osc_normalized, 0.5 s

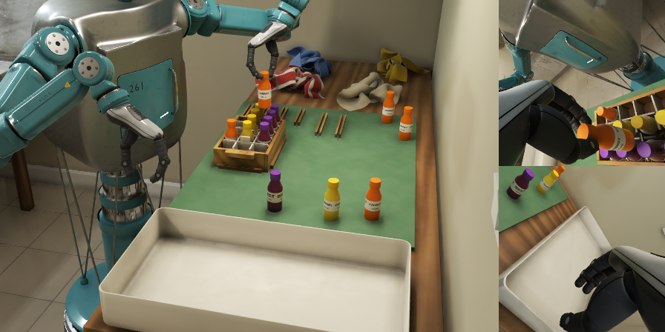R 463 -327 1001, 9 -24 -97, 94 35 0, 42, tips 15 18 124, 21 75 126, 4 75 126. L 356 237 1037, 22 -14 -96, 57 82 1, 17, tips 15 -31 124, 22 -64 125, 5 -62 126. Base. Camera 1270 -1045 1560, -53 71 -46, 80 60 0

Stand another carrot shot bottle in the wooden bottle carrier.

[0.000, 0.000, 0.000, 0.000, 0.000, 0.000, 0.12, 0.000, 0.000, 0.000, 0.000, 0.000, 0.000, 0.000, 0.000, 0.000, -0.343, -0.283, -0.178, 0.007, 0.001, -0.291, 0.94, 0.000, 0.000, 0.000, 0.000, 0.000, 0.000, 0.000, 0.000, 0.000, 0.000, 0.000, 0.000]
